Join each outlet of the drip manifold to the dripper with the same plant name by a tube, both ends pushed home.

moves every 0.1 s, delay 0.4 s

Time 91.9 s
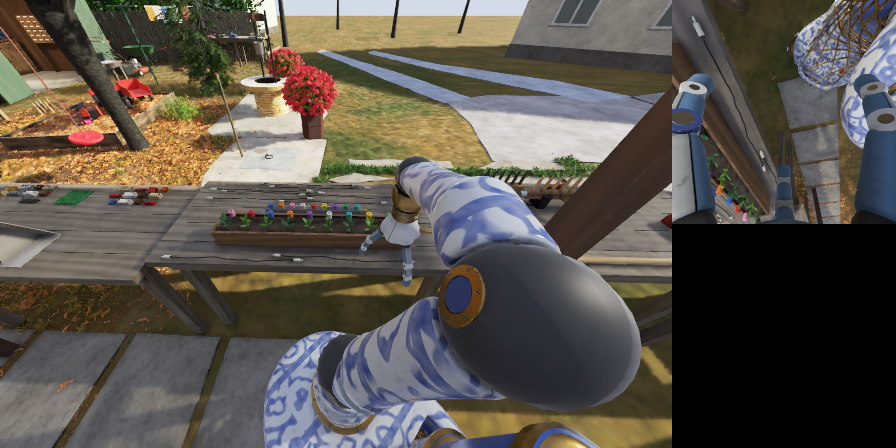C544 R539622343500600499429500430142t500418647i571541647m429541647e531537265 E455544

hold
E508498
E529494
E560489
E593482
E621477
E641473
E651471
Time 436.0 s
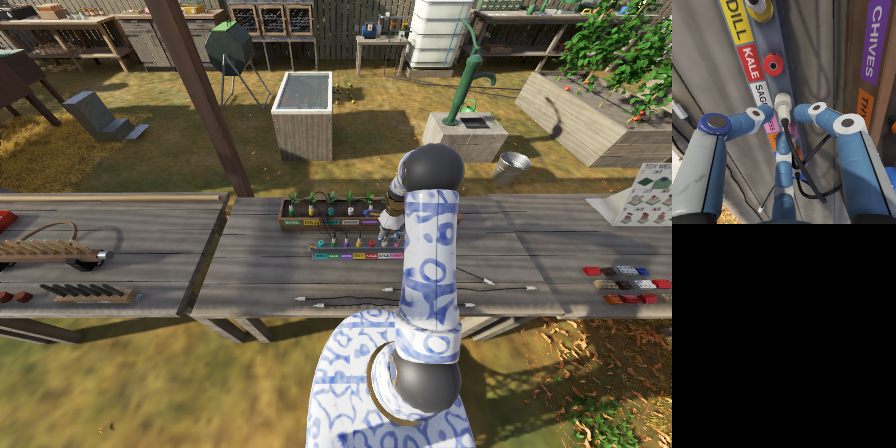C551 R551683380500600500566500575027t500479647i518510647m481511647e541560325 E500551

Rt500505500i495497500m504497500
Rt500505500i495497500m504497500
Rt500505500i498499499m501500500
R500501499t500504498i493497496m506497497
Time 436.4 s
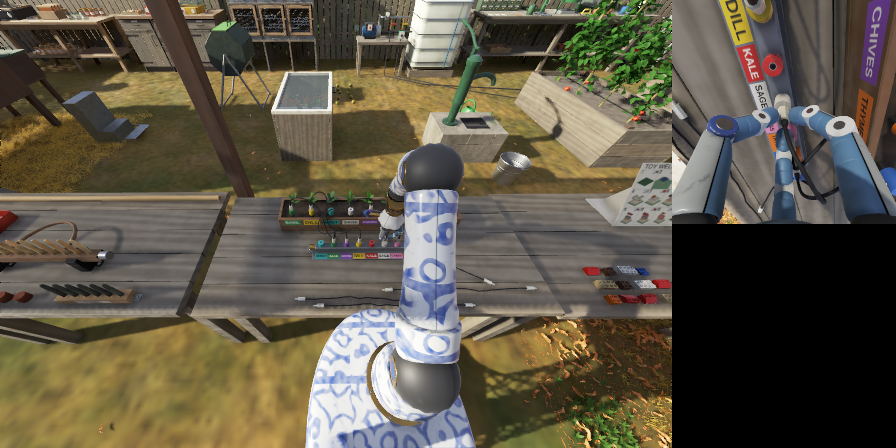C551 R551683380500600500566500575014t500486647i512507647m486508647e541560325 E500551

R500502499t500505496i491495494m509495495
R500503499t500506497i490494495m510494495
R500504498i491495496
R500506498m508496496
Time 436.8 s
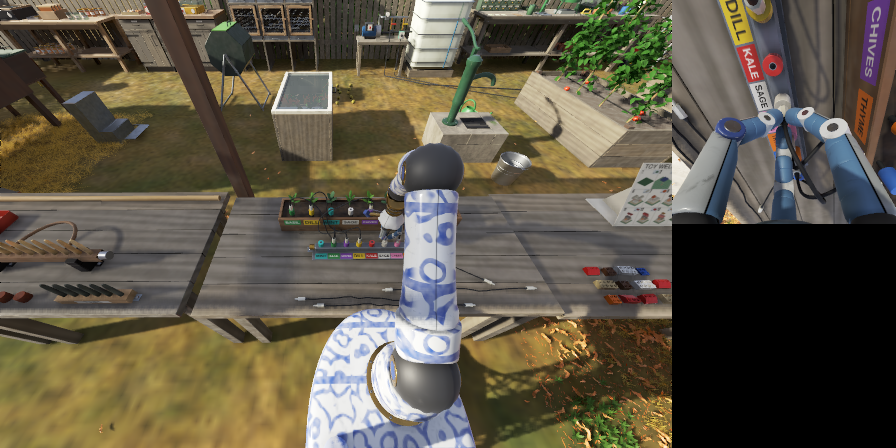C551 R551683380500600500566500575007t500490647i509505648m487507647e541560325 E500551

R500508499
R500509500
R500510500
R500512499
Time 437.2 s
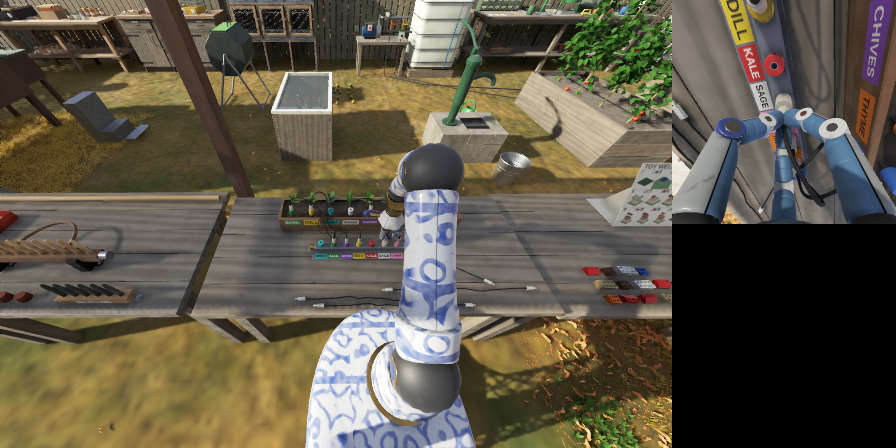C551 R551683380500600500566500575003t500492646i507503646m489506646e541560325 E500551

R500511499
R500511499
hold
R501511499
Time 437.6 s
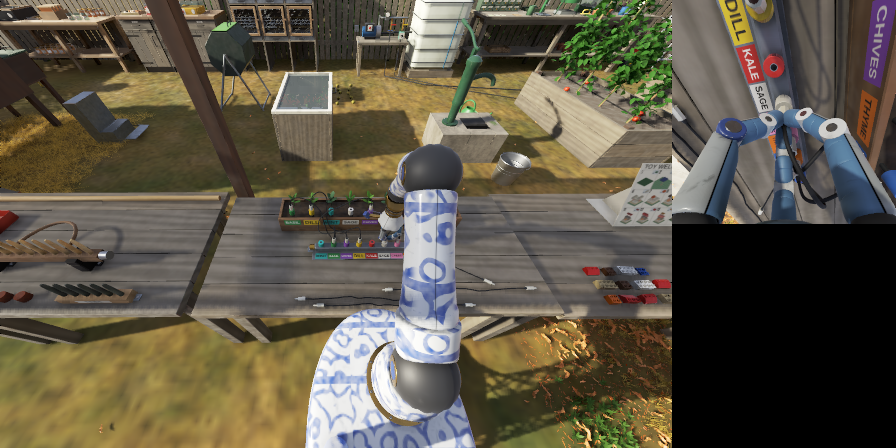C551 R551684380500600500566500575003t500492646i507503646m489506646e541561326 E500551

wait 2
R501508499t500503498i493497497m507496497
R500506499t500499499i499500499m503499499
R500503499t500493500i505504500m499501500
R500499499t500492501i507505501m497502501
R500491499t500492501i507506501m497502501
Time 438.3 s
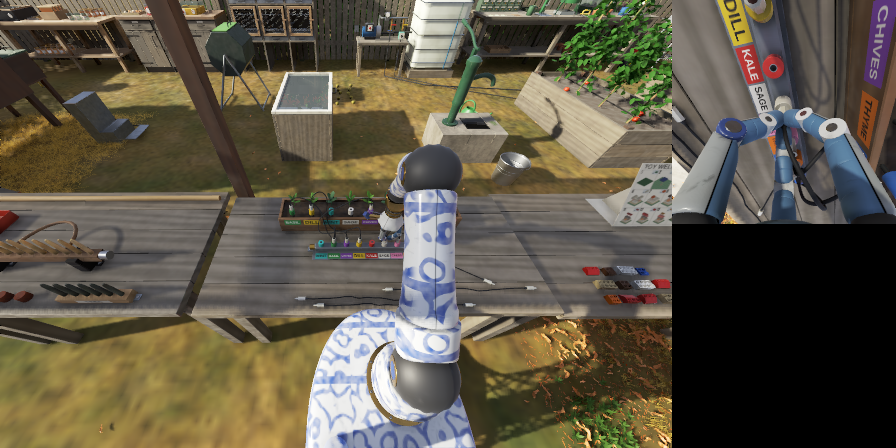C551 R551684380500600501566500575003t500492646i507503646m489506646e541561326 E500551

R500481499t500496501m497502501
R500472500t500499500i502502500
R503467499499498500500
R516468495495490499500i500499500
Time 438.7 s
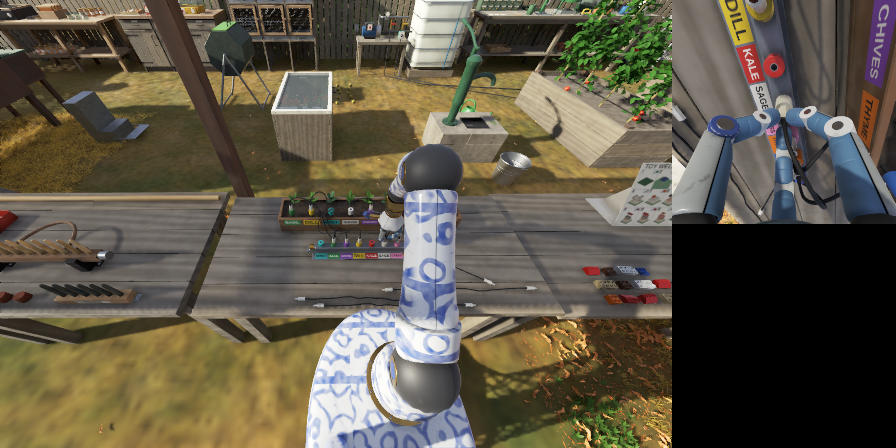C551 R551684379500600500566500575012t500485646i512506646m487507646e541561325 E500551

R531473491490482498500
R539481489487477498500
R540488487486475498500
R540491486485475497500
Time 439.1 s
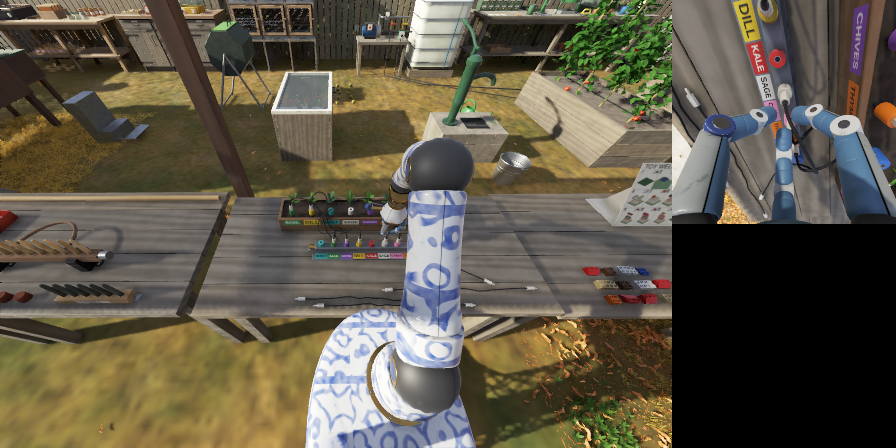C551 R552671379500600499564501577018t500483647i515509647m485508647e541555320 E500551

R541493486486475497500
R542495487486475497500
R543498486486475497500
R543500485486475497500
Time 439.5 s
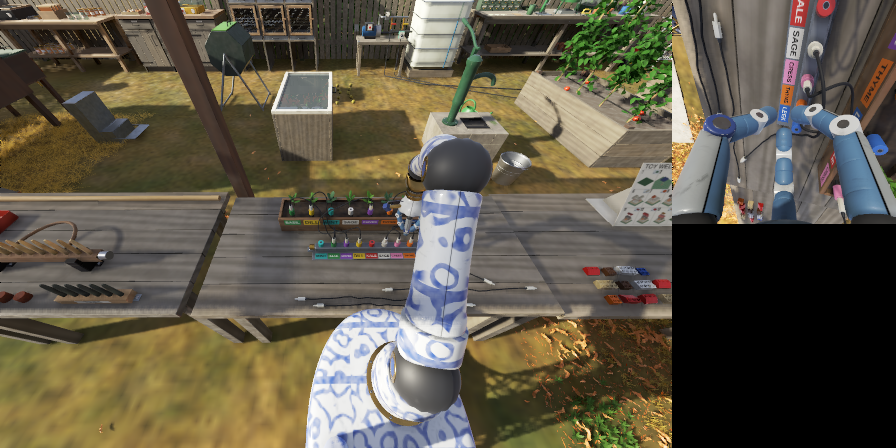C551 R569664373506598482535515593018t500483647i515508647m485509647e547555319 E500551

R543501485486475497500
R543500486487475497500
R543502485486474497500
R544506484486474497500
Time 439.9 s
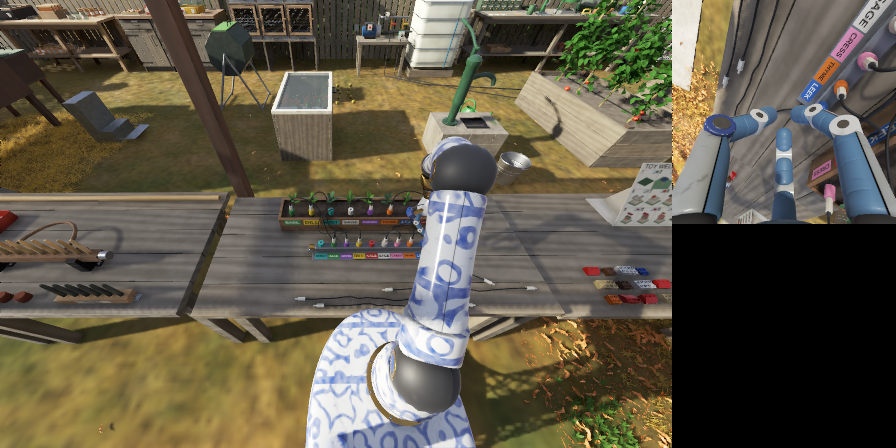C551 R587662367519592467500534594018t500483647i515508647m485509647e552559322 E500551

R545512484487475497500
R547521483487475497500m501500500
R548528483487475497500
R545534483488477497500
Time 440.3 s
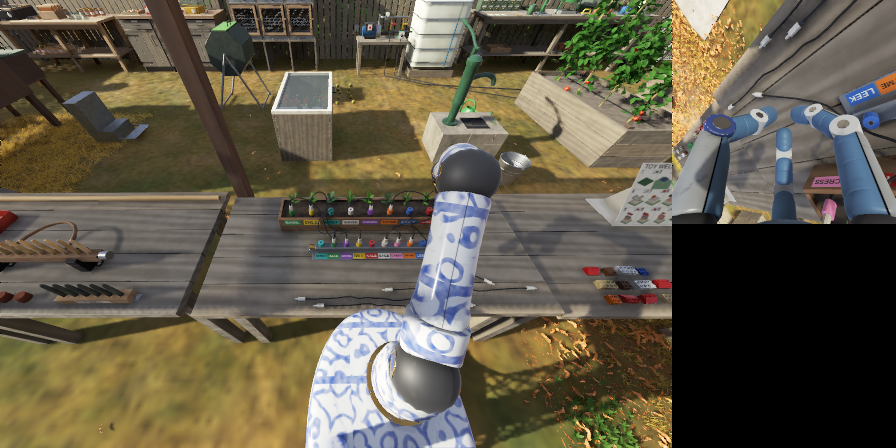C551 R607662360536584459467553579018t500483647i515508647m485509647e557562324 E500551

R541537484490480498500
R527534489495487499500
R514528493
R504517497
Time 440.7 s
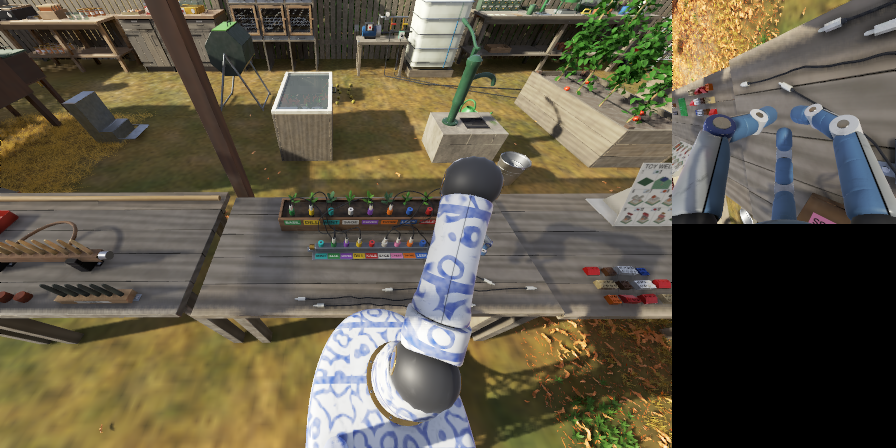C551 R628671353553574459445567551018t500483647i515508647m486509647e562568327 E500551

hold
R499500500500500500500
hold
R500500500
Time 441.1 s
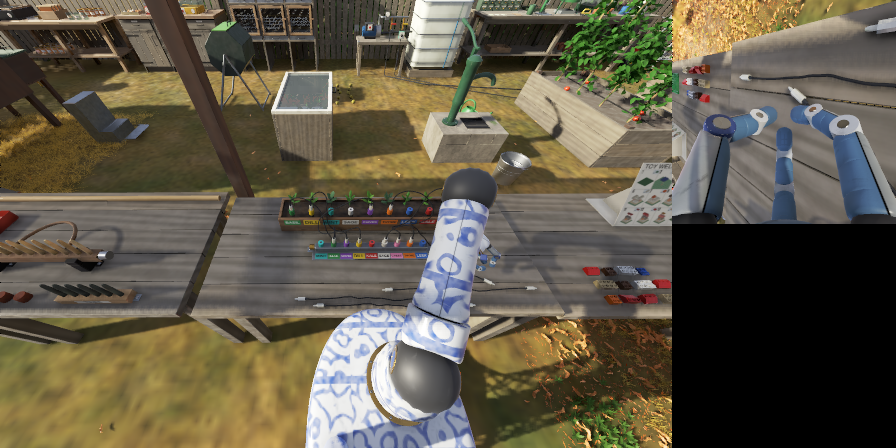C551 R638683348560571463439571537017t500483647i515508647m486509647e566577331 E500551

R501501499
R505507496
R510515492
R515523488
R517526486
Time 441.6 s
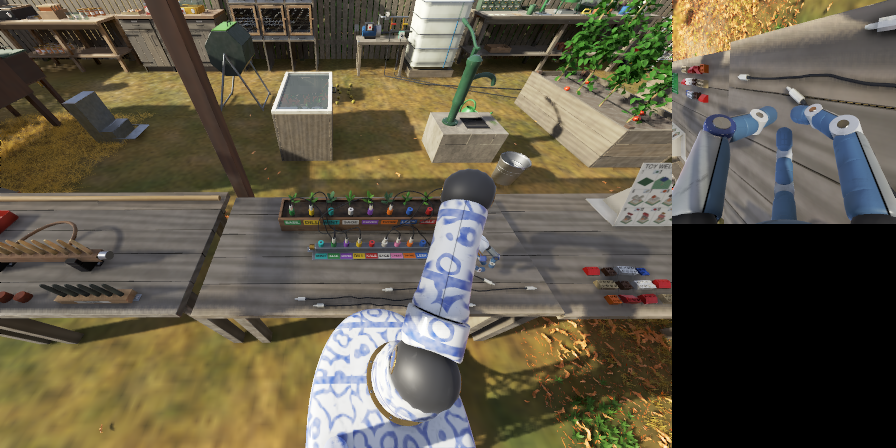C551 R638685348560571463439571537017t500483647i515508647m486509647e566578331 E500551

R516526488
R512524491
R507520494
R503515498
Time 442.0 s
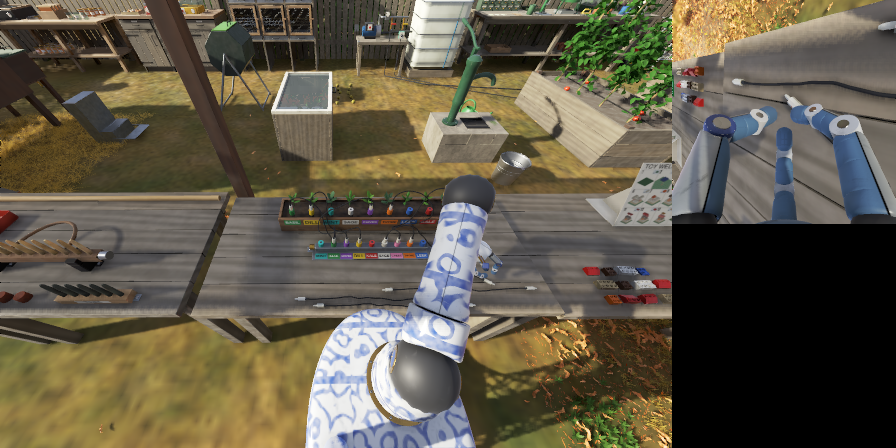C551 R643692344560571463439571537017t500483647i515508647m486509647e569582332 E500551

R501510500
R500507500
Rm499502501
Ri499504501m499504501
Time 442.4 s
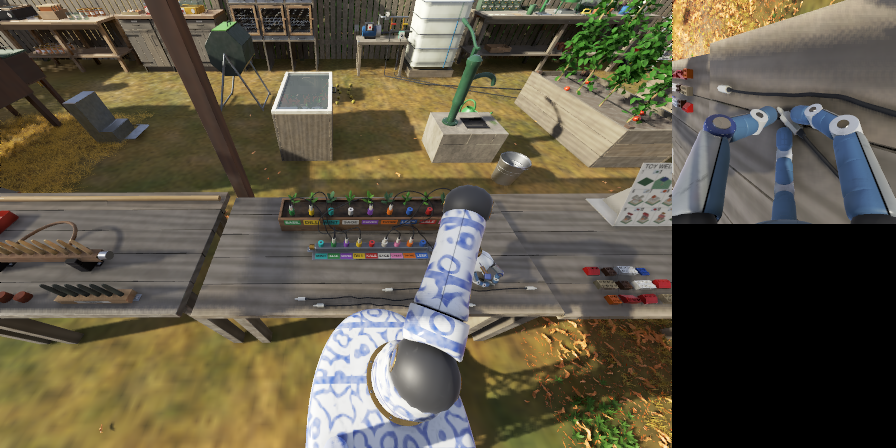C551 R647702341560571463439571537017t500483647i515508647m486509647e573590334 E500551

Ri500505501m499505501
Ri500506502m499506502
Rt500488500i489498498m511497497
Rt500471501i479492487m521491487
Rt500470501m520492487
Rt500475500i481496488m518495488
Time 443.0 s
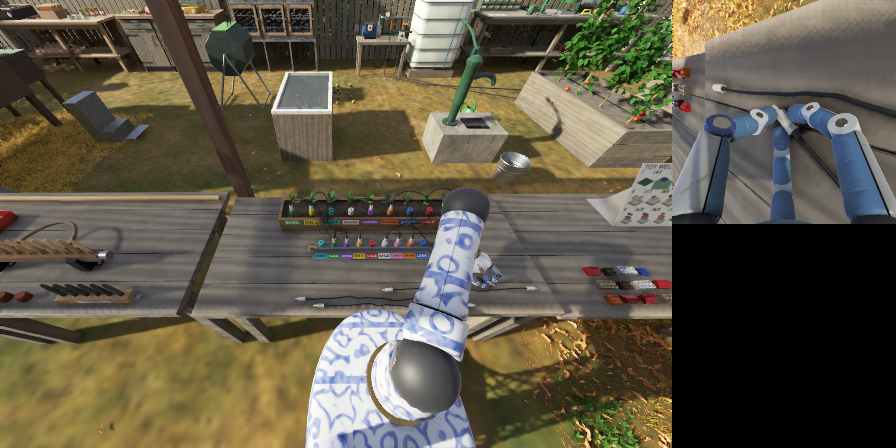C551 R648703341560571463440571537015t500483647i514504645m486504645e574592334 E500551

Ri482499490m518499490
Rt500494499i483501491
hold
hold
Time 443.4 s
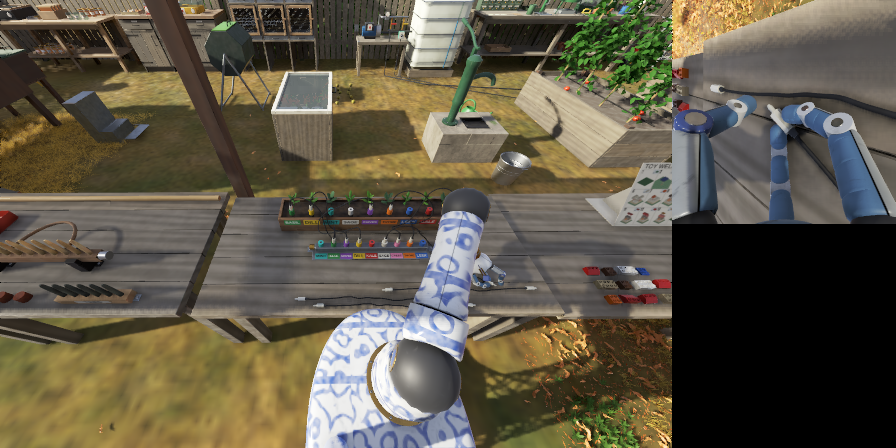C551 R648704341560571463439571537029t500456648i512499643m488499643e573593334 E500551

hold
hold
Ri478495485m521495485
Ri478494484m521494485
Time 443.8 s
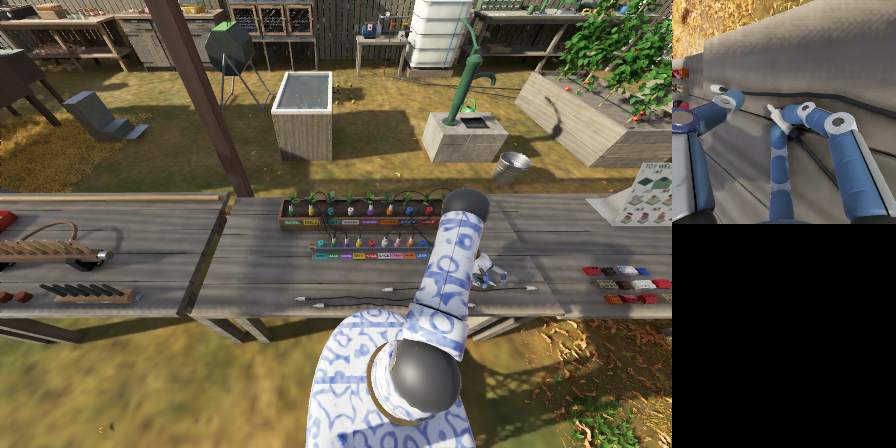C551 R648704341560571463439571537035t500447647i512500643m489500643e573593334 E500551

hold
Ri478498487m521497487
Ri479500488
hold
hold
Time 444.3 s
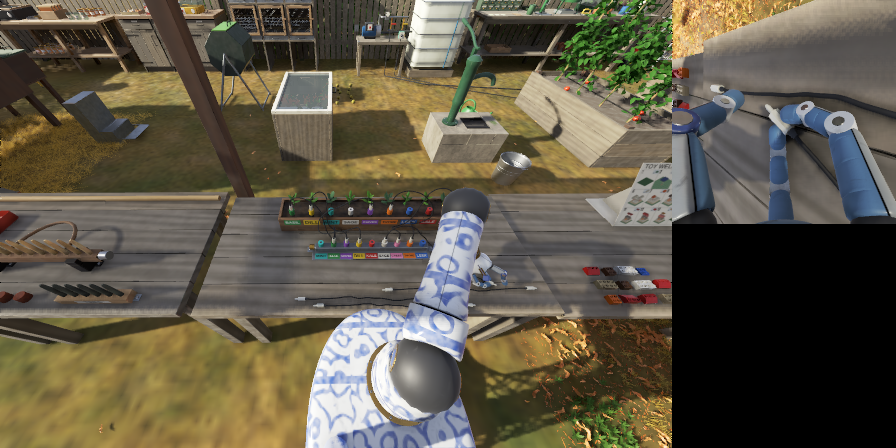C551 R648704341560571463439571537035t500447647i512497641m489498642e573593334 E500551

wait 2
R500484500
R497468501501500500500
R485458507506504501500
R473455514512508503500
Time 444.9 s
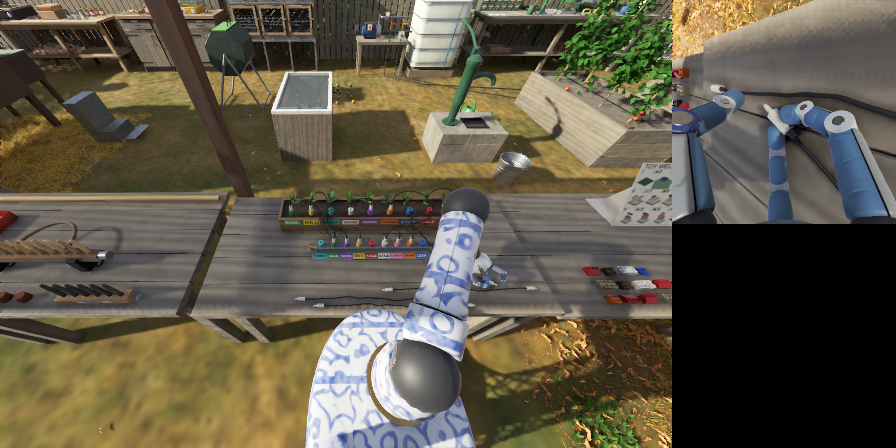C551 R648704341560571463439571537035t500447647i512497641m489497642e573593334 E500551

R463457519516511504500
R457461521518512505500
R454463523519513505500
R454464523520514505500
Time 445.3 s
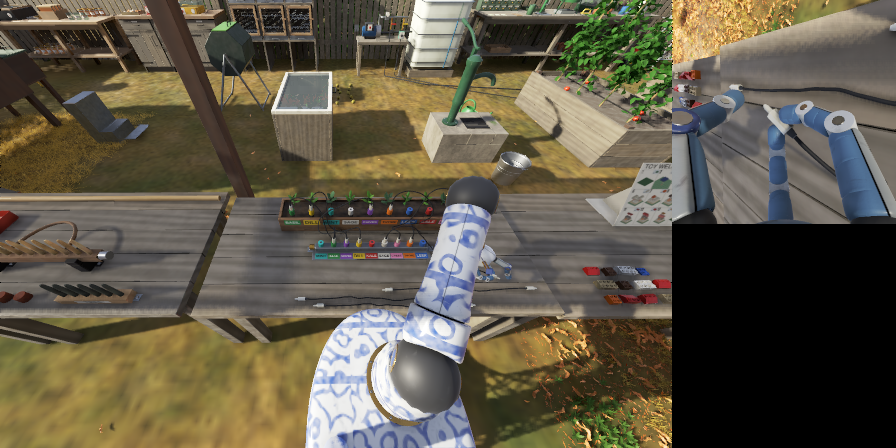C551 R643691343558574466440567543035t500447647i512497641m489497642e571582331 E500551

R453464523520514505500
R452467523520513505500
R450476525521513506500
R447486526522513506500
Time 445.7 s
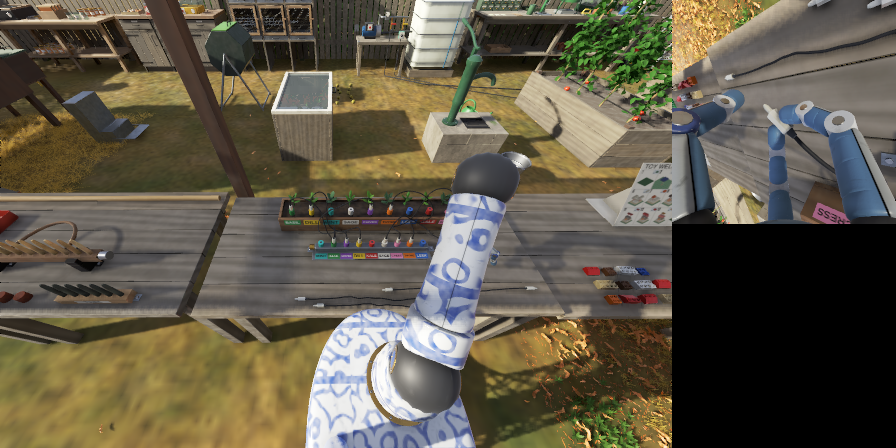C551 R625674353548585478447548569035t500447647i512497641m489497642e563563322 E500551

R445494528523512506500
R444498528522512506500
R444500527522512507500
R444500527522511507500
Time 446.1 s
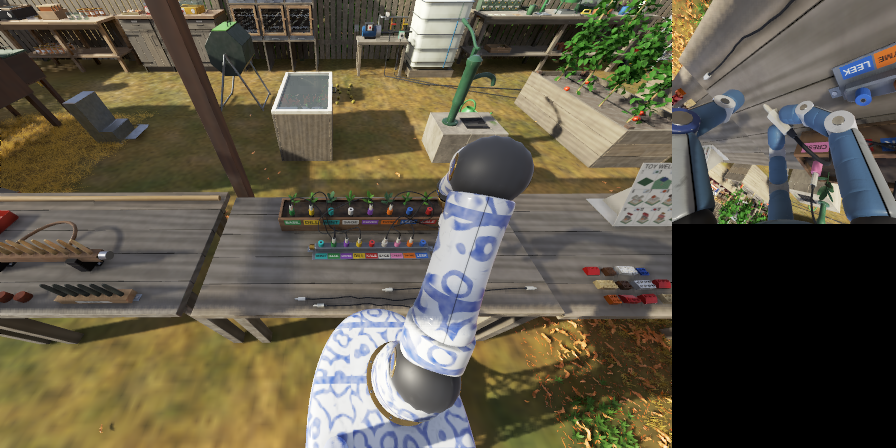C551 R604662364540592497460520589035t500447647i512497641m489497642e554550312 E500551

R444500527522511507500
R444500527522510507500
R444500527521510507500
R444498527521510508500
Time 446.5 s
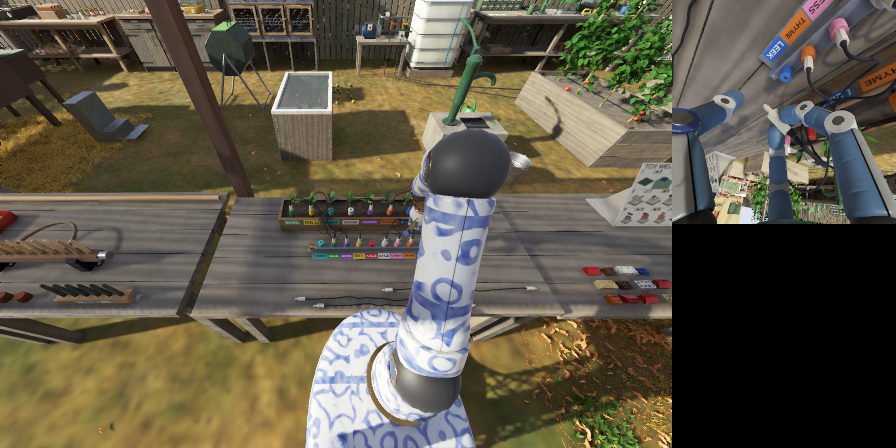C551 R582662375535592518474491596035t500447647i512497641m489497642e543546309 E500551

R444495527520509508500
R444493527519509507500
R444493527519509507500
R444494527519509506500
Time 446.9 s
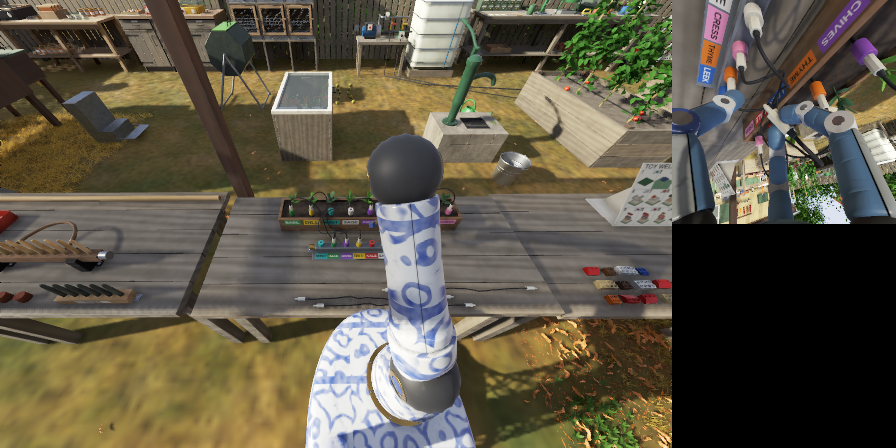C551 R555662389530584544495455589035t500447647i512497641m489497642e523547309 E500551

R449503527518508506500
R457513527515507505500
R477521520509504503500
R495524511
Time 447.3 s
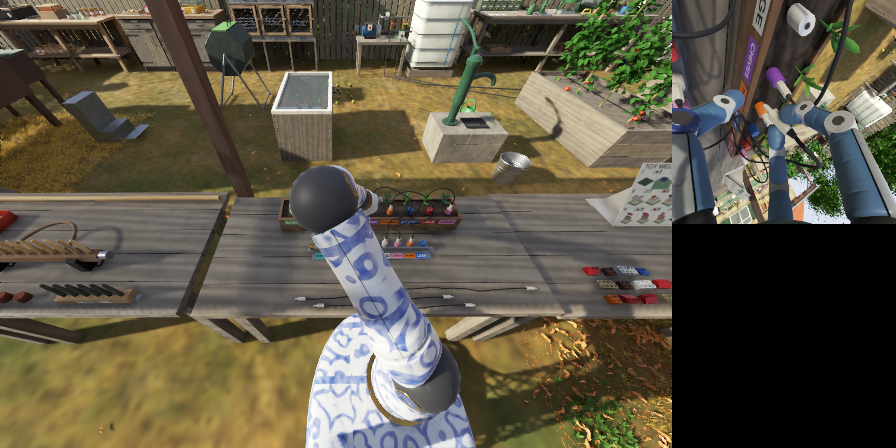C551 R532659401529573562512433573035t500447647i512497641m488497642e497557305 E500551

R503516504
R502506501
hold
hold
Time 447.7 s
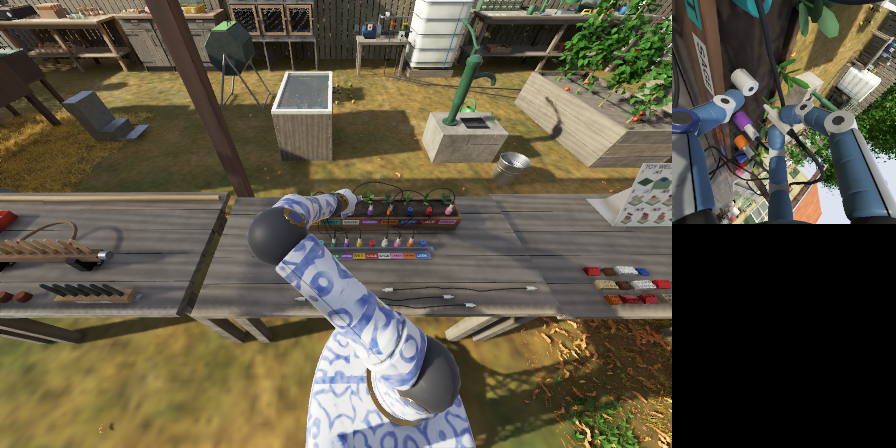C551 R517664411531562572523422558035t500447647i512497641m489497642e478575303 E500551

R500503499500500499500
R500505499501500499500
R499505499502500499500
R500505498
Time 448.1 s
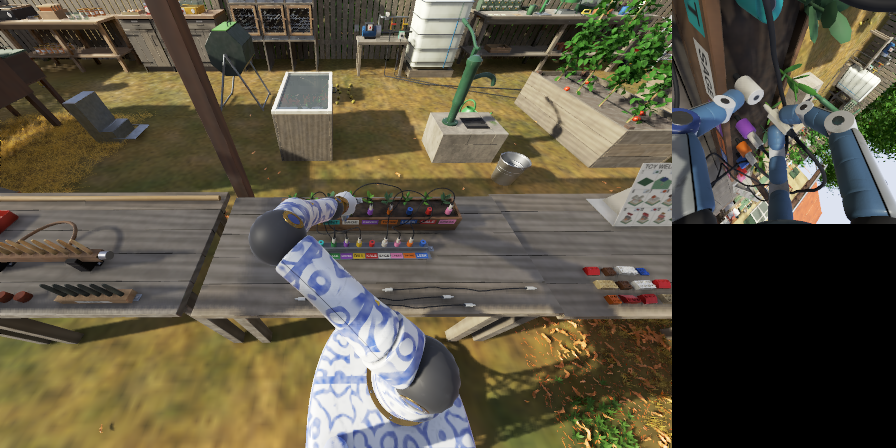C551 R518667412531562572522422558035t500447647i512497641m489497642e477579305 E500551

R500505499
R501505500
R502504501
R502504502
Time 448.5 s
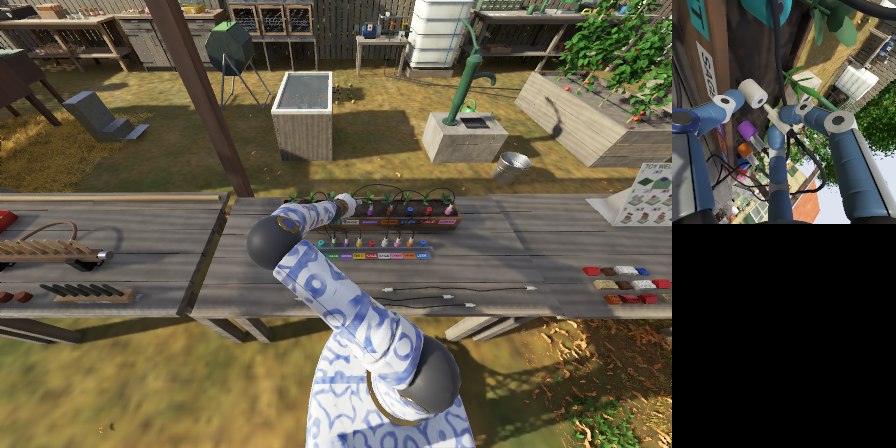C551 R518669411532561573521421557035t500447647i512497641m488497642e475582304 E500551

R501504501
R500505499
R499506498
R499506499
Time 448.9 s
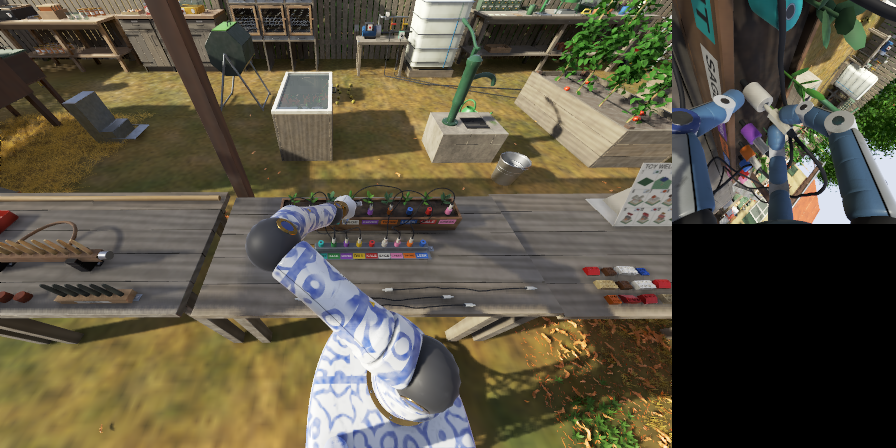C551 R518671411532561573521420557035t500447647i512497641m489497642e474584305 E500551

R500507499
R500507499
R500504500
R500502501t500497500
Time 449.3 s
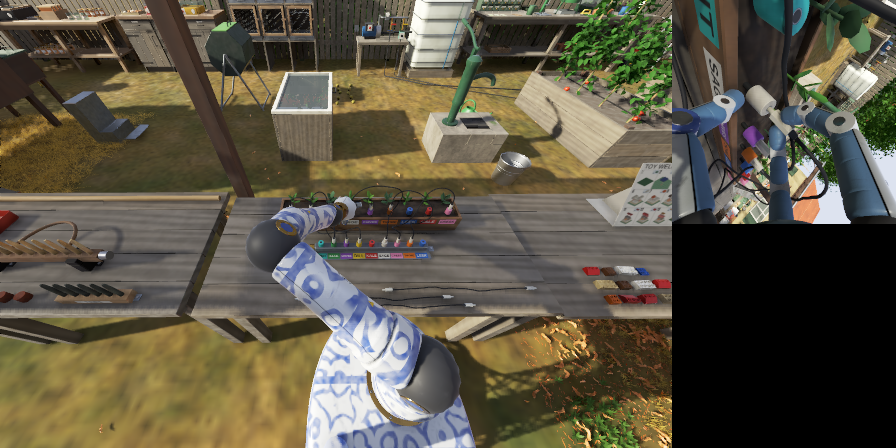C551 R518672412532560573521420556035t500447647i512498641m488499642e473585305 E500551

Rt500496500
Rt500495500
Rt500495500
Rt500494500
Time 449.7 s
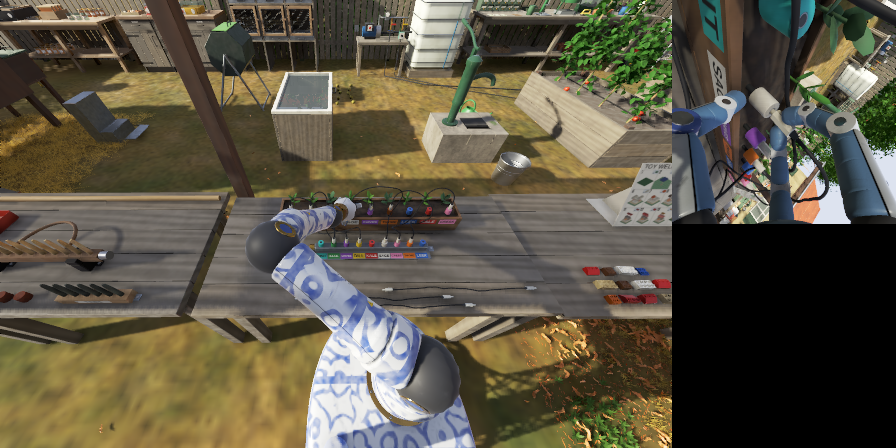C551 R518673411532560573522420556034t500449647i511500641m488500642e473586305 E500551

Rt500503500i501508504m501507503
R500503500498500500500t500508500i505510505m496510504
R501503500496502502500t500512500
R502500501490505507500t500512500m498505502
R501497500483507511500t500512500i502502501m499502501
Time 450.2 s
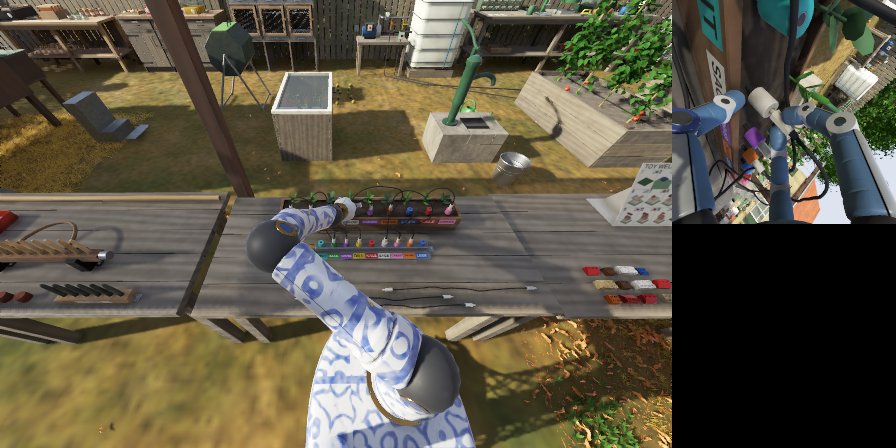C551 R518673411532560573521420557034t500448647i512499641m488499642e473586305 E500551

R500493501476509516500t500512500m499501501
R500488502471512519500t500501500i498499500m502499500
R501483504468513521500t500506500i508505500m491505500
R501484505468513522500
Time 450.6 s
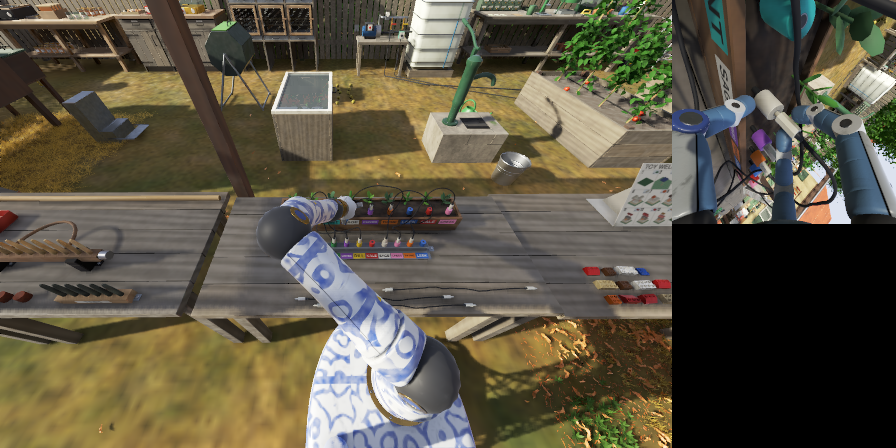C551 R518674411531570564529428563034t500460647i516509646m485509646e479580309 E500551

R502488505473510520500i509506500
R502492504480507515500i504503501
R501496502488504509500
hold
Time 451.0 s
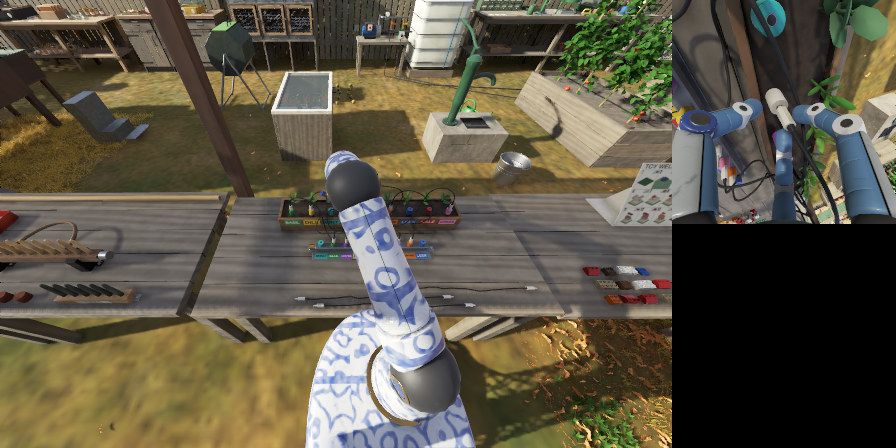C551 R517670411517595525556470577033t500468647i518510646m482510647e509567323 E500551

hold
hold
R500500501t500503500i497498500m502499500
R500500502t500505500i495497500m504498500
